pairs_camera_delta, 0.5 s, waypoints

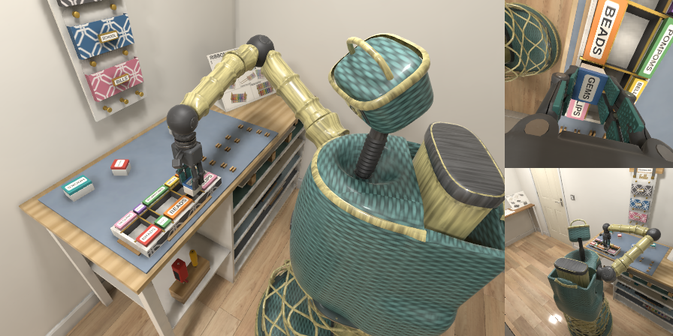R -205 38 936, -3 76 65, -86 -35 37, 41. Base. Camera 768, 3 -75 -66

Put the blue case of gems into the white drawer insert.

position x=-1 y=+8 z=+7 rotation rx=+0.5 ry=+0.2 rz=-0.1 grip=-5 | base forward=+0 left=+0 turn_left=+0.0
